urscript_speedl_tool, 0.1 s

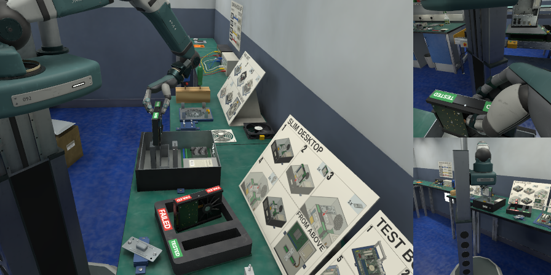R -160 435 1007, 3 73 -68, -100 0 -5, 19, tips 16 28 124, 24 62 126, 7 63 125. Base. Camera 661, 1 47 88, 100 -2 0

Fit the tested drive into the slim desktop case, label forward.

speedl(in_tool([0.000, 0.000, 0.000, 0.00, 0.00, 0.00]), a=5)
rq_move(244)
set_thumb([0.000, 0.000, 0.000])
set_index([0.000, 0.000, 0.000])
set_middle([0.000, 0.000, 0.000])
set_base([0.115, 0.001, 0.16])
